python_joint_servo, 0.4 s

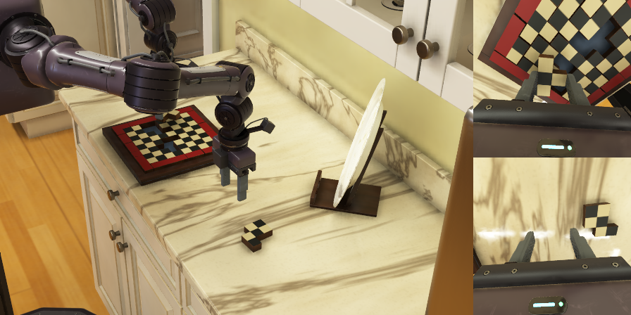R joints 107 66 -126 102 -68 3 -60, 445 -364 79, 0 1 -100, 8 -100 -1, 58. L joints 97 16 -113 96 -68 4 -66, 451 38 80, 0 1 -100, -82 -57 -1, 46. Torso joints 861. Base. Camera -223 -1596 1096, 40 73 -55, 88 -48 0
right.servo_j([1.866, 1.150, -2.206, 1.781, -1.179, 0.047, -1.050])
right.gripper.move(0.058)
left.servo_j([1.693, 0.285, -1.976, 1.675, -1.195, 0.071, -1.153])
left.gripper.move(0.046)
torso.move(0.861)
base.move(0.000, 0.000, 0.000)

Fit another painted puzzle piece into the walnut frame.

right.servo_j([1.853, 1.231, -2.228, 1.588, -1.173, 0.082, -1.328])
right.gripper.move(0.061)
left.servo_j([1.701, 0.037, -1.988, 1.614, -1.150, 0.102, -1.513])
left.gripper.move(0.036)
